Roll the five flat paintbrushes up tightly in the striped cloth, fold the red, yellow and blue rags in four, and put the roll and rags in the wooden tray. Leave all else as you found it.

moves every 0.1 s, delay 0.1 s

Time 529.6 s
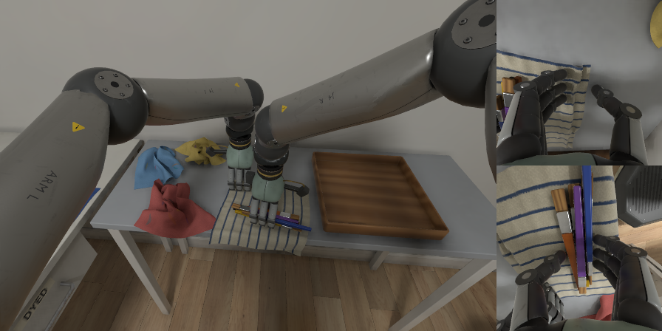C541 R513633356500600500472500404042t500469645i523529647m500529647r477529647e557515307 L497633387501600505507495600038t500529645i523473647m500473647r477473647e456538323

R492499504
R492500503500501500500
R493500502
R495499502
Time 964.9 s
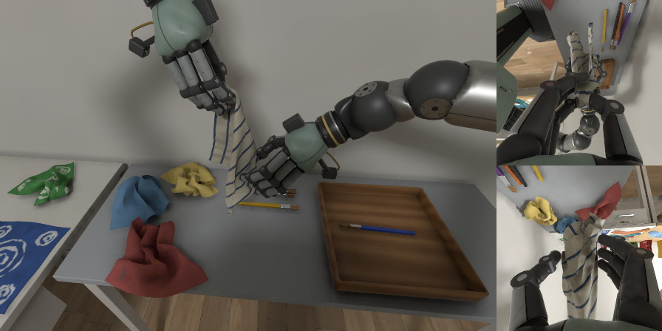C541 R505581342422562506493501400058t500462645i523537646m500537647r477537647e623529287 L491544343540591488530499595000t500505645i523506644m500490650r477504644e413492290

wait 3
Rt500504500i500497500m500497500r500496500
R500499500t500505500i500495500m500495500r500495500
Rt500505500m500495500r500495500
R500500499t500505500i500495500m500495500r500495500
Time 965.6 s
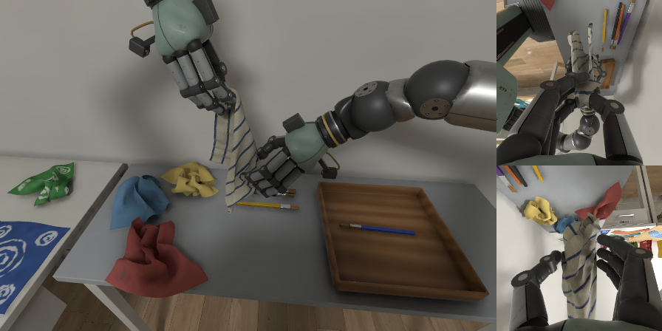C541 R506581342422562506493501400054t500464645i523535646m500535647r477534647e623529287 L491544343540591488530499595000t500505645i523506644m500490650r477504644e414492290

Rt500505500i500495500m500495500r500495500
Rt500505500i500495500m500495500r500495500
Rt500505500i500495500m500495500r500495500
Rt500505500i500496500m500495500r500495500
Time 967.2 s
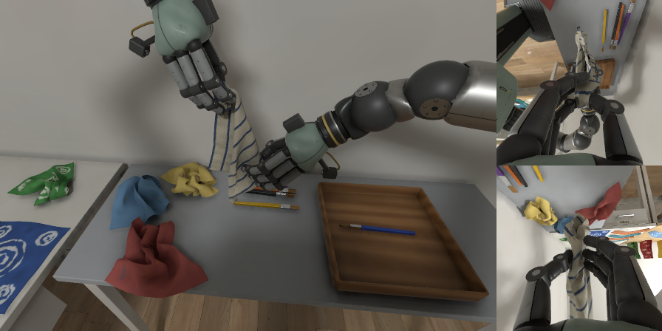C541 R506581343422562506493501400009t500485645i523515646m500512647r477511647e623529287 L491544343540591488530499595000t500505645i523506644m500490650r477504644e414492290

Rt500505500i500496500m500495500r500494500
Rt500505500i500496500m500495500r500494500
Rt500505500i500496500m500494500r500494500
Rt500506499i500495500m500493499
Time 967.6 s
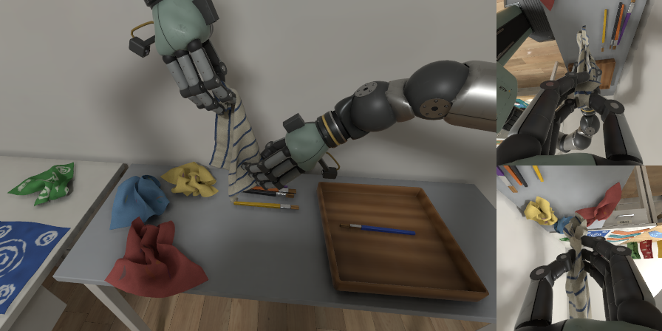C541 R506581343422562506493501400000t500490645i523510646m500508647r477505647e623529287 L491544343540591488530499595000t500505645i523506644m500490650r477504644e414492290

Rt500502499i500495500m500496498r500497499
Ri500495500
Ri500495500
Ri500495500r500499500
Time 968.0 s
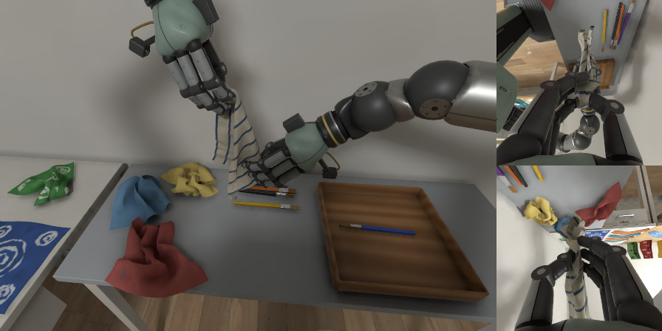C541 R506581343422562506493501400000t500489646i523505647m500507648r477501647e623529287 L491544343540591488530499595000t500505645i523506644m500490650r477504644e414492290

Rt500508497i500499499m500494498r500498499
Rt500512495i500498498m500492497r500495498
Rt500516493i500496497m500489496r500494497
hold
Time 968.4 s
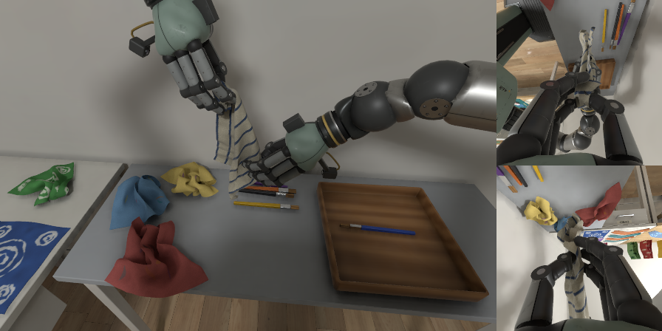C541 R506581343422562506493501400000t500490646i523501646m500508648r477499646e623529287 L491544343540591488530499595000t500505645i523506644m500490650r477504644e414492290

hold
Rr500498499
R500499500
R501500500
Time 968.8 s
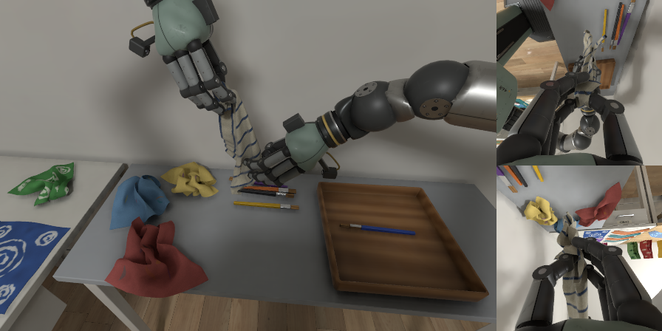C541 R506581343422562506493501400000t500493645i523498644m500510649r477495644e623529287 L491544343540591488530499595000t500505645i523506644m500490650r477504644e414492290

hold
hold
R500499500
R500500500
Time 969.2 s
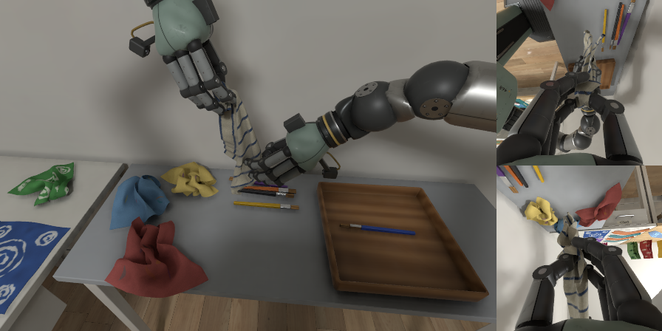C541 R506582343422562506493501400000t500493645i523498644m500510649r477495644e623529287 L491544343540591488530499595000t500505645i523506644m500490650r477504644e414492290

R500500500
R501500500
hold
hold
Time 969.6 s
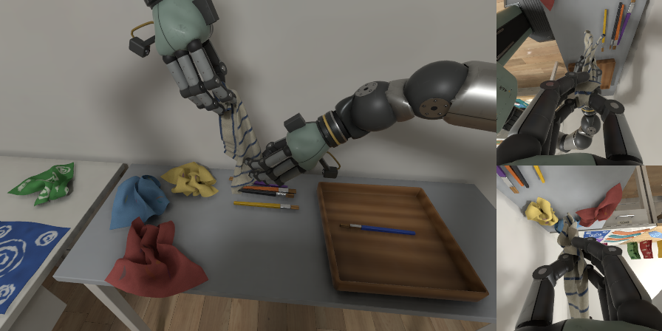C541 R506582343422562506493501400000t500493645i523498644m500510649r477495644e623530287 L491544343540591488530499595000t500505645i523506644m500490650r477504644e414492290

hold
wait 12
R503498498 L500500498
R507496498499500499500 L500501498500499499500
R514493497499500498500 L499503498499497498500
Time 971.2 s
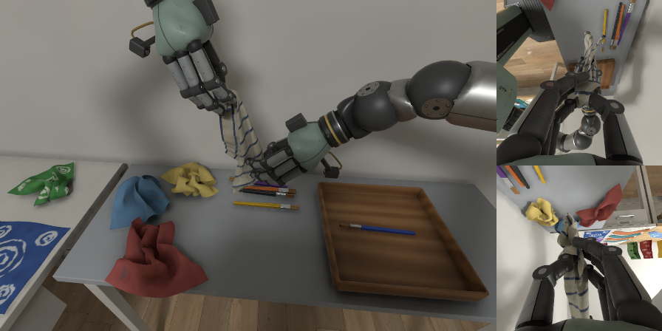C541 R507582343422562506493501400000t500493645i523498644m500510649r477495644e623530287 L491544342540591488529499596000t500505645i523506644m500490650r477504644e414492290

R519491497500500496500 L499505498499497498500
R525490496500500495500 L499506498500496498500
R528488495499500495500r500499500e506487485 L500506498500495498500
R528484495499500494500 L500507498499495498500
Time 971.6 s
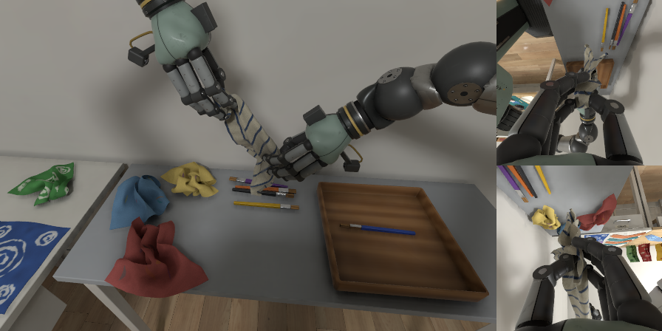C541 R517578342426567506493500400000t500493645i523498644m500510649r477495644e626527282 L491546342543590490524499597000t500505645i523506644m500490650r477504644e409495291

R524480495499500493500 L499507498499495498500
R521476495499500491500 L499507498500495498500
R517473495499500489500m500486494 L499507498500495498500
R513471494498500489500 L499506497500495498500
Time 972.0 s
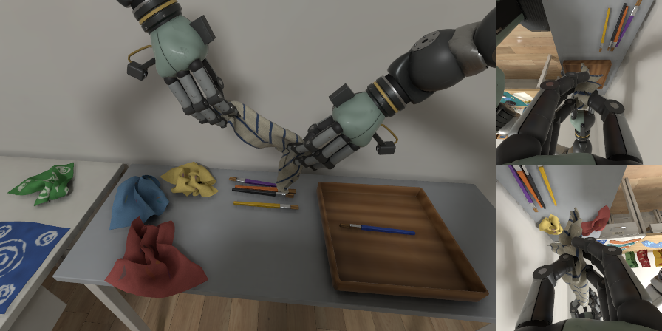C541 R527569341434575505492500400000t500493645i523498644m500510649r477494644e627520276 L491550342546588493516500599000t500505645i523506644m500490650r477504644e404500292

R512470494499500489500 L499507497499495498500
R511472495499500490500 L499506498499496498500
R510476495499500491500 L500505498500497498500
R507484496499500494500 L500504499500498499500
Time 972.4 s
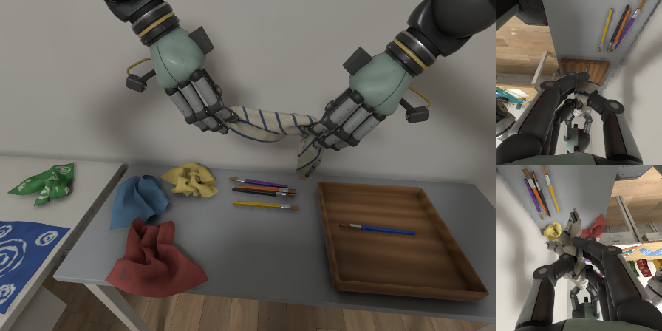C541 R533557339446584504492500400000t500493645i523498644m500510649r477494644e622509274 L491553342549587495510500600000t500505645i523506644m500490650r477504644e400504293

R504490498500500497500 L499503498500498499500
R502495499500500498500
L500499499
hold
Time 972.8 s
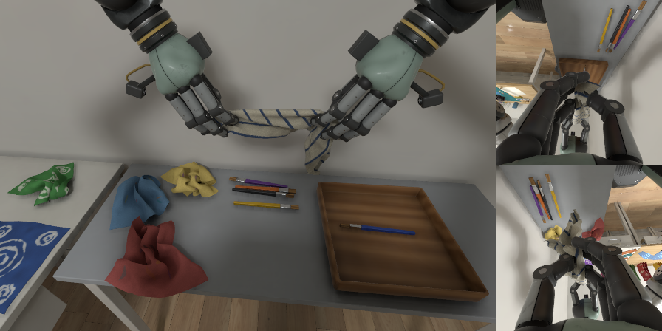C541 R535554338450587504492500400000t500493645i523498644m500510649r477494644e619504272 L491554342551586496508500600000t500505645i523506644m500490650r477504644e398506293

hold
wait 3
R501500498
hold
hold
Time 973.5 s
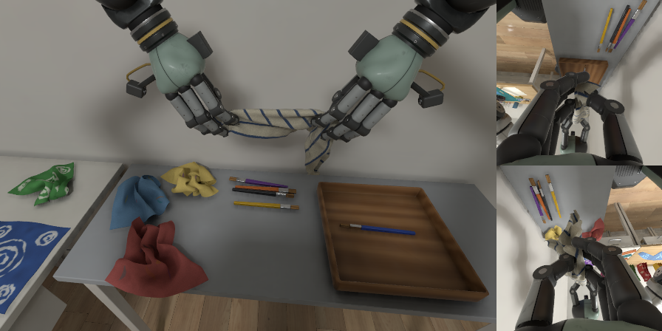C541 R535554338450587504492500400000t500493645i523498644m500510649r477494644e619504272 L491554342551586496508500600000t500505645i523506644m500490650r477504644e398506293

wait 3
R500499499
hold
hold
Rt500512494i500501500m500487495
Rt500501497i500510502m500496497r500510502
Rt500484500i500520503m500512498r500525503
Rt500473500i500532502m500520498r500529502
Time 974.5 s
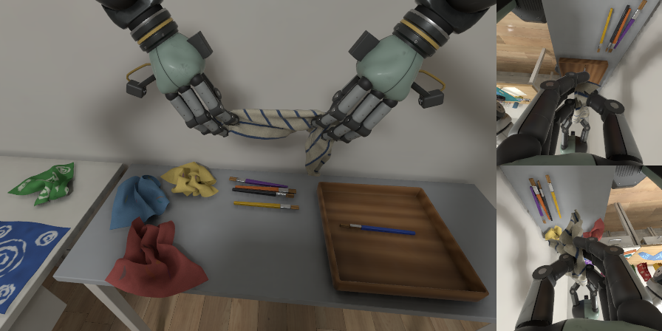C541 R535554338450587504492500400000t500493644i523503645m500511648r477499645e619504272 L491554342550586496508500600000t500505645i523506644m500490650r477504644e398506293

Rt500473501m500522499r500529501
Rt500483500i500517500r500519500
hold
hold
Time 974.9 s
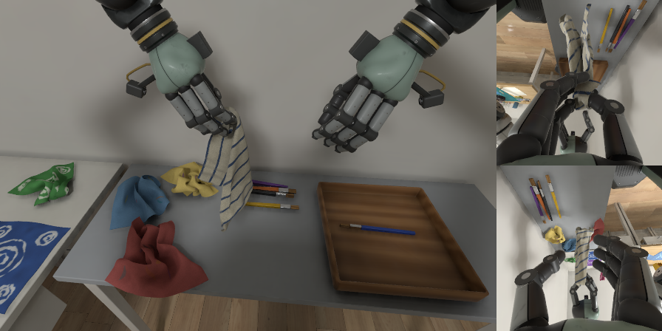C541 R535554338450587504492500400047t500467645i523531646m500532647r477530647e619504272 L491554342551586496508500600000t500504645i523506644m500490650r477505644e398506293

hold
hold
hold
hold
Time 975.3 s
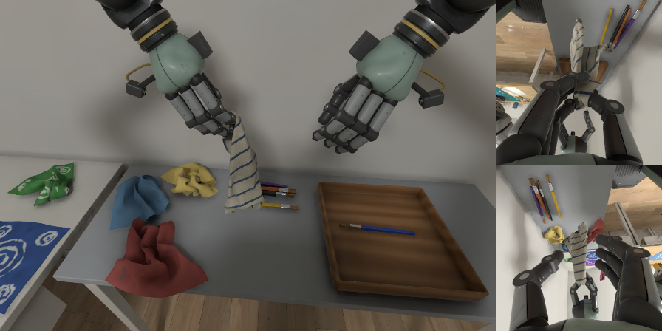C541 R535554338450587504492500400050t500466645i523533646m500533647r477533647e619504272 L491554342551586496508500600000t500504645i523506644m500490650r477505644e398506293

hold
hold
hold
R502500499
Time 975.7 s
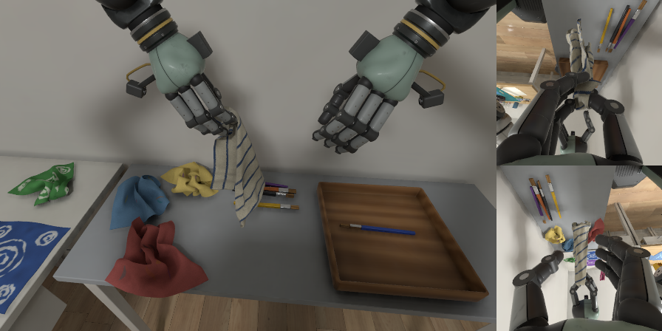C541 R535554338450587504492500400050t500466645i523533646m500533647r477533647e619504272 L491554342551586496508500600000t500504645i523506644m500490650r477505644e398506293

R504502499 L501498499
R508504498e503500497 L502497499500500499500
R510507497 L502496498499500498500
R510510497500500501500 L502495498499500497500
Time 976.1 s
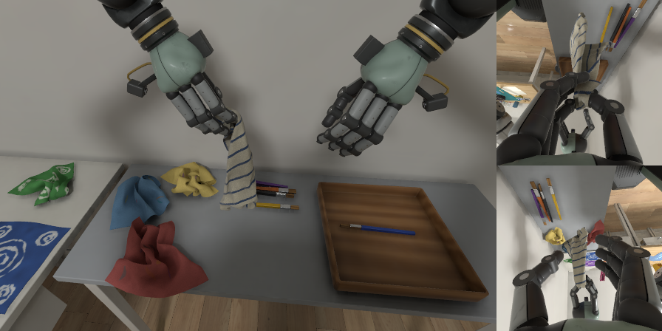C541 R538555338450587504492500400050t500466645i523533646m500533647r477533647e620504271 L491553342551586496508500600000t500504645i523506644m500490650r477505644e398506293

R509514498500499502500 L503495499500500497500
R506517499500500504500 L503495499500500497500
R502518499501500506500 L503495499500500497500
R500518498501500507500 L503495498500500496500
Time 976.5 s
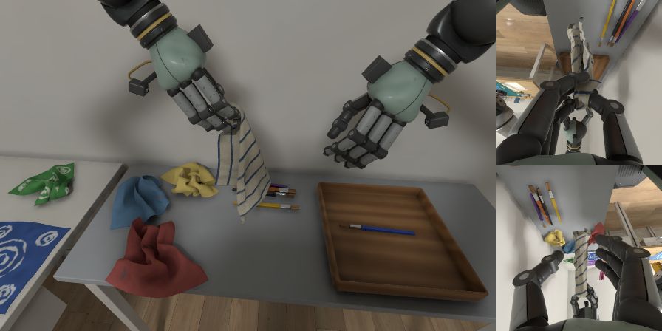C541 R541562338446584504492499400050t500466645i523533646m500533647r477533647e625509270 L493551342555583495508501600000t500504645i523506644m500490650r477505644e397507293

R499518499501500507500 L503494498500500496500
R498518499501500507500 L502494498500500497500
R498518499501500506500 L502495499500500497500
R499518499500500506500 L503495499500500497500
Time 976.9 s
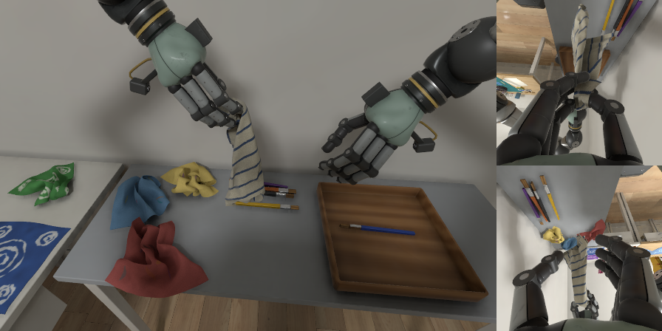C541 R540570338438578505493500400050t500466645i523533646m500533647r477533647e631518269 L494549341559581495508500600000t500504645i523506644m500490650r477505644e395509293

R499518498500500506500 L503495498500500496500
R499516499501500506500 L502495498499500497500
R499513499501500505500 L501496499499500498500
R499509498501500503500 L502497499500500498500
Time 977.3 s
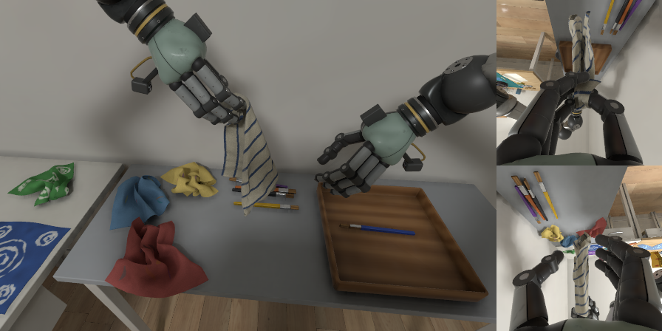C541 R540578338431572505493500400050t500466645i523533646m500533647r477533647e635526269 L495547341563578495508501600000t500504645i523506644m500490650r477505644e394510293

R499505499500500502500 L501498499
R499502499500500501500
hold
hold
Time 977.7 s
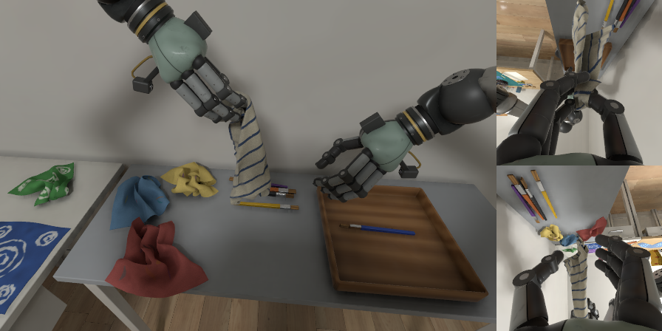C541 R540580338429571505493500400050t500466645i523533646m500533647r477533647e636528268 L496547341564577495508500600000t500504645i523506644m500490650r477505644e394511293

R500499499 L500499498
hold
hold
L499499499
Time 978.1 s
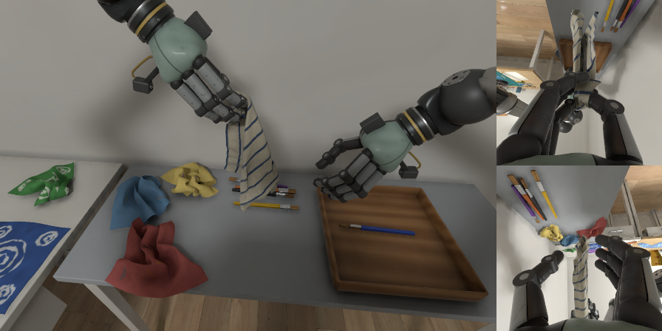C541 R540580338429571505493500400050t500466645i523533646m500533647r477533647e636529268 L496547341564577495508500600000t500504645i523506644m500490650r477505644e394511293

hold
hold
hold
hold
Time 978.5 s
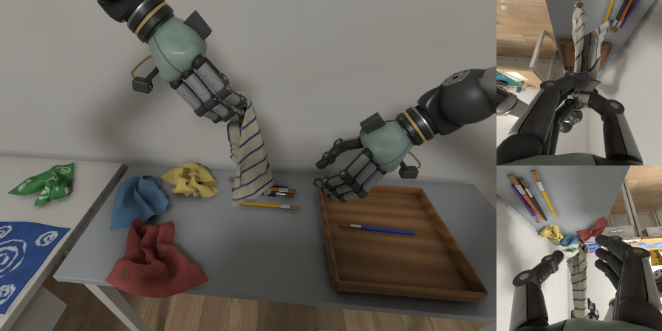C541 R540580338429571505493500400050t500466645i523533646m500533647r477533647e636529268 L496547341564577495508500600000t500504645i523506644m500490650r477505644e394511293

hold
hold
hold
hold
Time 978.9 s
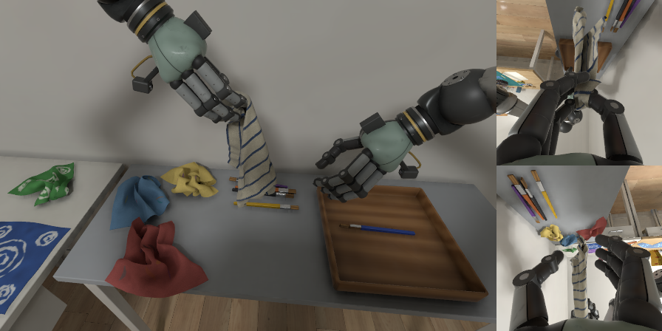C541 R540580338429571505493500400050t500466645i523533646m500533647r477533647e636528268 L496547341564577495508500600000t500504645i523506644m500490650r477505644e394511293

hold
hold
hold
hold
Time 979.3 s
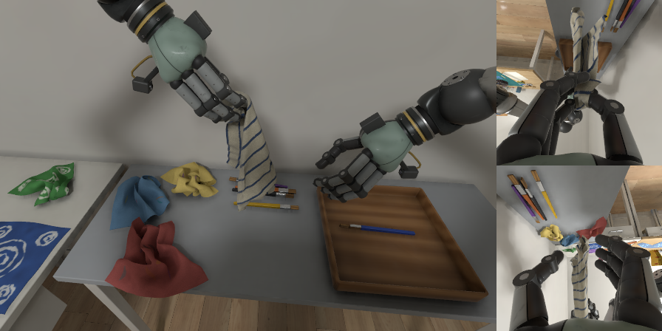C541 R540580338429571505493500400050t500466645i523533646m500533647r477533647e636528268 L496547341564577495508500600000t500504645i523506644m500490650r477505644e394511293

hold
hold
hold
hold
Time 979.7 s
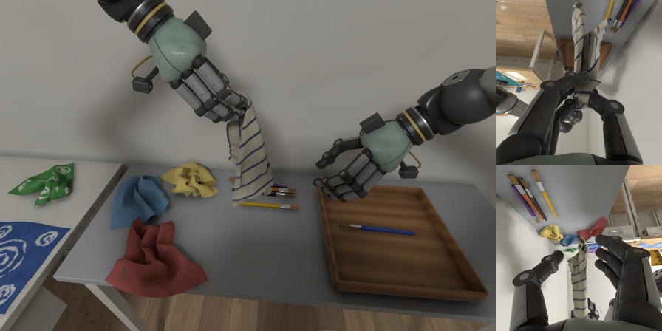C541 R540580338429571505493500400050t500466645i523533646m500533647r477533647e636528268 L496547341564577495508500600000t500504645i523506644m500490650r477505644e394511293

hold
hold
hold
hold
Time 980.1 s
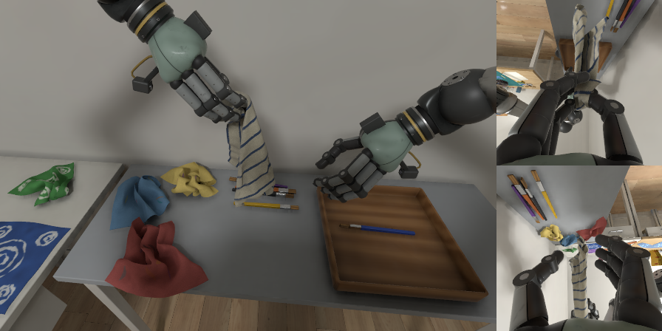C541 R540580338429571505493500400050t500466645i523533646m500533647r477533647e636528268 L496547341564577495508500600000t500504645i523506644m500490650r477505644e394511293

hold
hold
hold
hold
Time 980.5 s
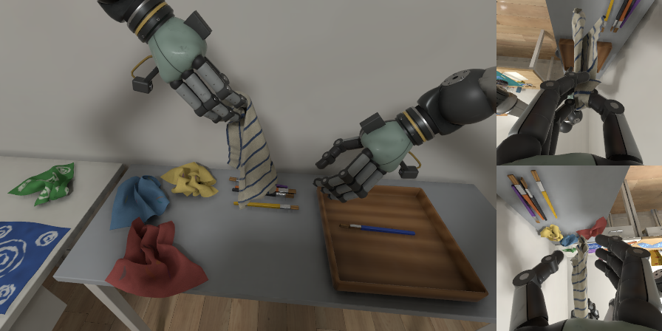C541 R540580338429571505493500400050t500466645i523533646m500533647r477533647e636528268 L496547341564577495508500600000t500504645i523506644m500490650r477505644e394511293

hold
hold
hold
hold
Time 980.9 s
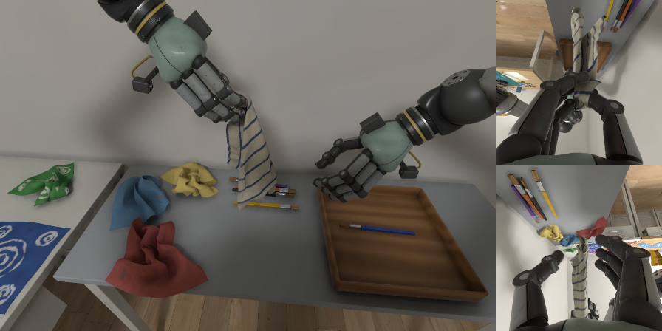C541 R540580338429571505493500400050t500466645i523533646m500533647r477533647e636528268 L496547341564577495508500600000t500504645i523506644m500490650r477505644e394511293

hold
hold
hold
hold
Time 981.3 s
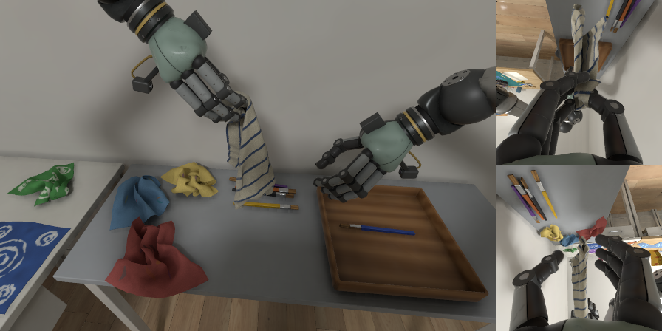C541 R540580338429571505493500400050t500466645i523533646m500533647r477533647e636528268 L496547341564577495508500600000t500504645i523506644m500490650r477505644e394511293

hold
hold
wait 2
Rt500503500i500497500m500497500r500497500 L500499499500502500500
Rt500505500i500495500m500495500r500495500 L500499499501504501500
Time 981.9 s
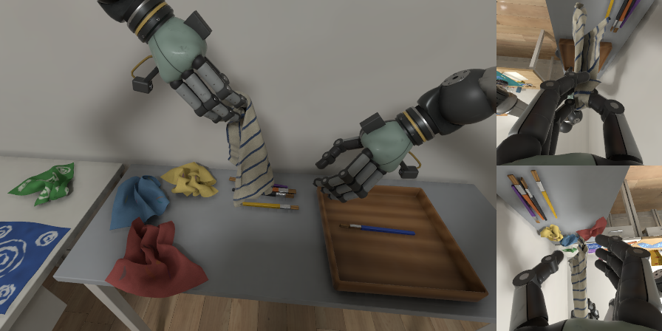C541 R540580338429571505493500400050t500466645i523533646m500533647r477533647e636528268 L496547341564577495508500600000t500504645i523506644m500490650r477505644e394511293

L500500499501507503500e511489500
R500500499i500499500m500498500r500498500e499497500 L500500500502510504500
R500500498500500501500t500501500i500499500m500499500r500499500 L500499500502513505500
R499500498m500499500 L500500500502515505500
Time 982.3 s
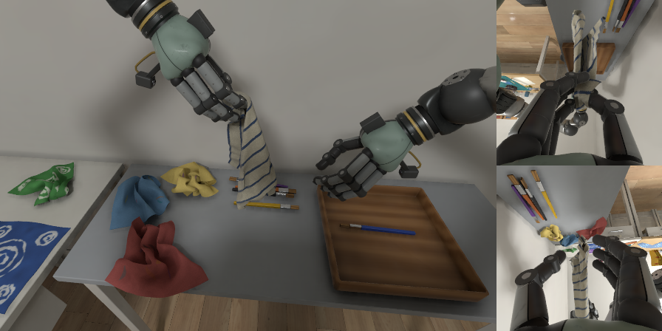C541 R540580338429571505493500400042t500470645i523529646m500529647r477529647e636528268 L496547341560579490518499598000t500504645i523506644m500490650r477505644e398507293

L500500500502516506500
R499501499 L500500500503516506500
R499501498501500501500 L500500500503515505500
L500500500502515505500
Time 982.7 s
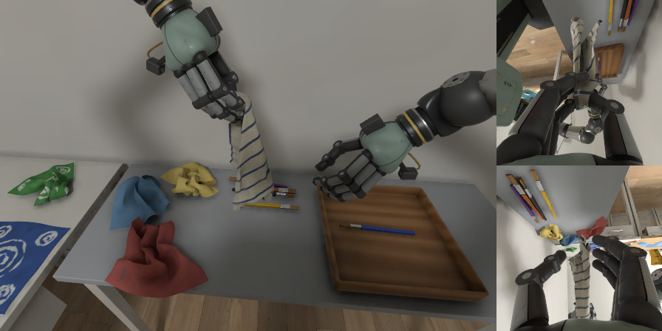C541 R539581338429570505493500400041t500470645i523528646m500528647r477528647e636528268 L496547342550584479540498592000t500504644i523506644m500490650r477505644e409498294

R499500498 L500500500502515506500
L500499500503516506500
R499500498500500501500 L499499499504516505500
R499500498 L499500499504515504500
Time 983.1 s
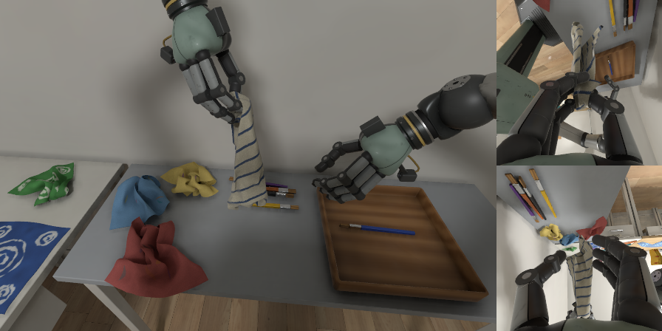C541 R539581337428569505493500400041t500470645i523528646m500528647r477528647e637529267 L496547342537589472561499579000t500504644i523506644m500490650r477505644e425489292

R499501498 L499500499505515503500
L499499500505516503500
R498501498 L499500500505516504500
R499500498500500501500 L500500499505515504500
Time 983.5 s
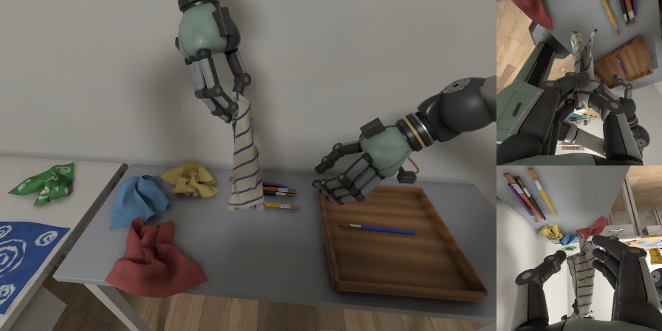C541 R539582337427569505493500400041t500470645i523528646m500528647r477528647e637530267 L496547342525592471578498563000t500504644i523506644m500490650r477505644e437483288

R499500499 L499500499505515503500
R499500499 L499500499505516503500
R498500499 L499500500505516503500
R498500498 L499500500505516503500
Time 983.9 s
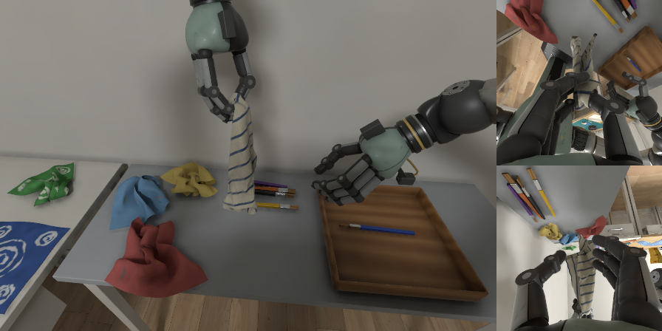C541 R539582337427568505493500400041t500470645i523528646m500528647r477528647e637530267 L496548343514595474590499543000t500504644i523506644m500490650r477505644e446480283

R499501498500500501500 L499500499505516502500
L499500499505516501500
R498500499 L499500499505516500500
R498500499 L498500499504516500500
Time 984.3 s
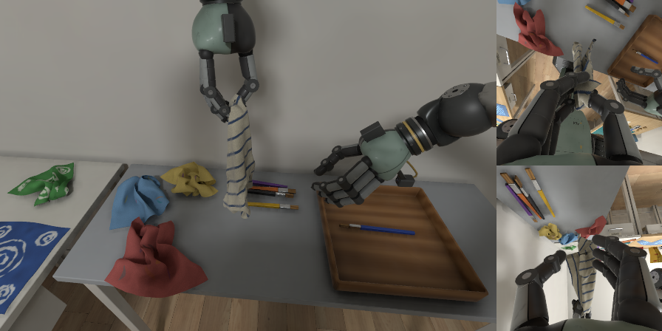C541 R539583337426567505493500400041t500470645i523528646m500528647r477528647e637531267 L496548343505598479598500520000t500504644i523506644m500490650r477505644e452478279

R498500498 L498500499504515500500
R499501498500500501500 L499500500504516499500
L499500499504516500500
L498500499504516500500
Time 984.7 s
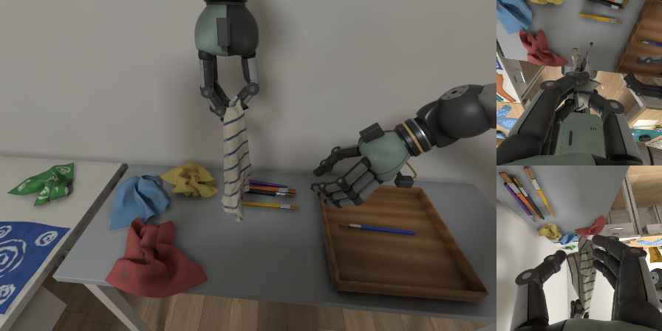C541 R539583336426567505493500400041t500470645i523528646m500528647r477528647e638531267 L496549343501599484600499495000t500504644i523506644m500490650r477505644e454477276

R498500499 L498500499504516500500
R498501498501500501500 L498500499504516499500
R498501498 L498500499503517499500
L499500499501517500500e503502503
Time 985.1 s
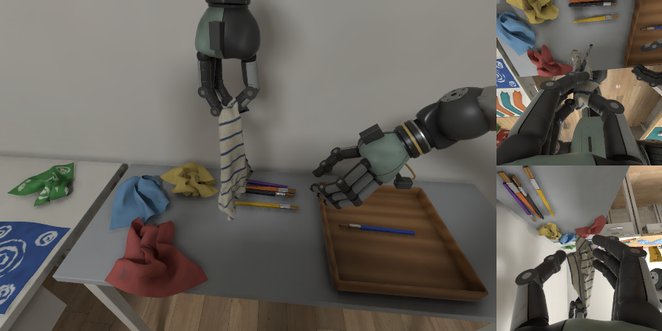C541 R538584336425566505493500400041t500470645i523528646m500528647r477528647e638532266 L495549344497600491596500471000t500504644i523506644m500489650r477505644e455476273

R499500498 L499500500500516500500
R499501499 L499501500500517500500e505503504
R498501498500500501500 L498500500500517500500
R498500498 L498500499500516500500e504502503
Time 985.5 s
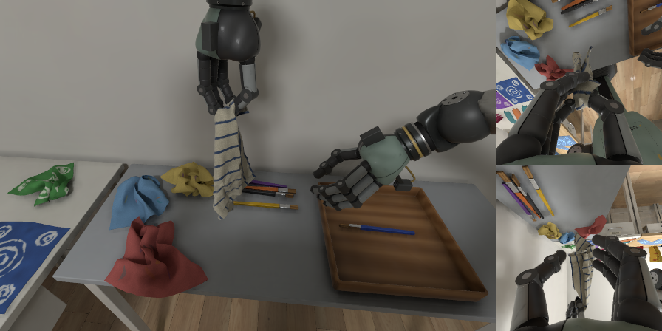C541 R538584336425566506493500400041t500470645i523528646m500528647r477528647e638533266 L495549344496600493585500448000t500504644i523506644m500489650r477505644e456476273

L498500499500516500500
R499500499 L498500500500516500500
L498500500500515500500
R498500498500500501500 L499500499500513500500
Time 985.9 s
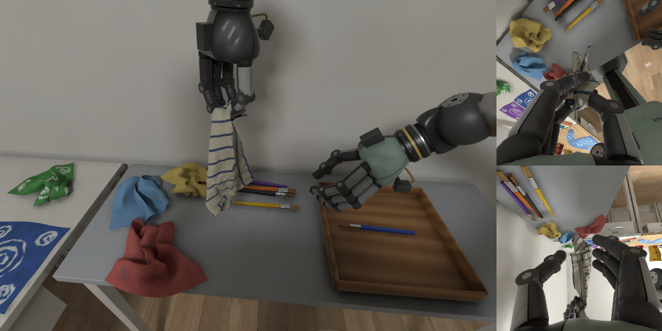C541 R538585336424565506493500400041t500470645i523528646m500528647r477528647e639533266 L495550344494600494570500429000t500504644i523506644m500489650r477505644e457476273

L499500499500509500500
L498500499500505500500
hold
R499500499
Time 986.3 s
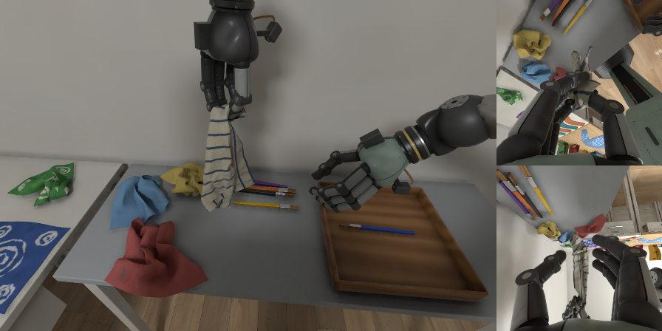C541 R538585336424564506493500400041t500470645i523528646m500528647r477528647e639534266 L495550344493600495559500419000t500504644i523506644m500489650r477505644e457476272

L499499499
hold
hold
hold
hold
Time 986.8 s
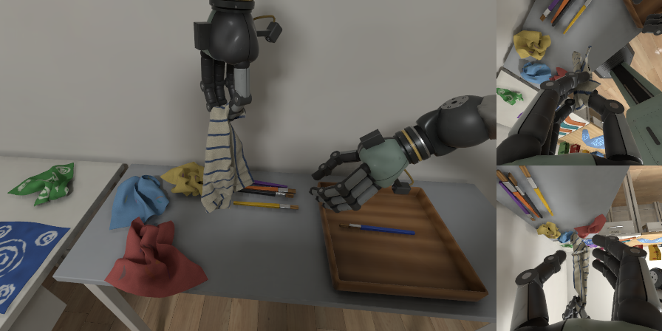C541 R538585336424564506493500400041t500470645i523528646m500528647r477528647e639534266 L495550344493600495559500419000t500504644i523506644m500489650r477505644e457476272

hold
hold
R498499499 L498499499
hold
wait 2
